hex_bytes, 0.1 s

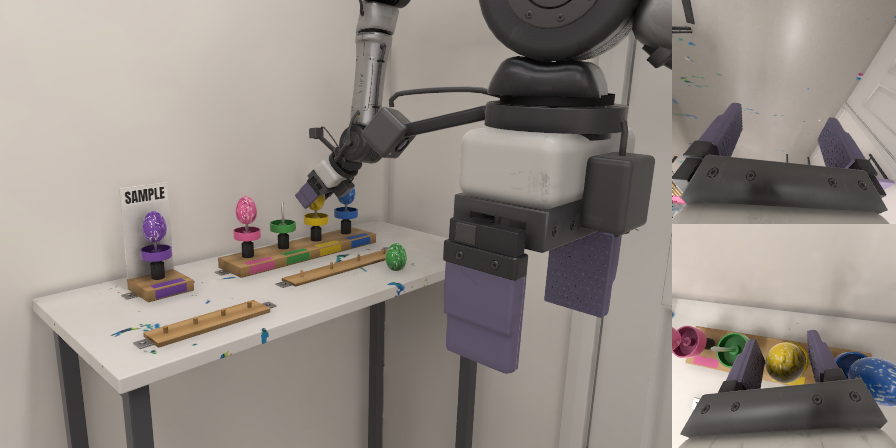R -52 275 1303, -62 69 37, 52 0 85, 54. L 113 135 321, -1 100 0, 73 1 68, 94. Base. Camera 396, 0 25 97, 100 0 0

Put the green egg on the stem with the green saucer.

78D7F47767C57E583F6BF800800800800800800000800800800
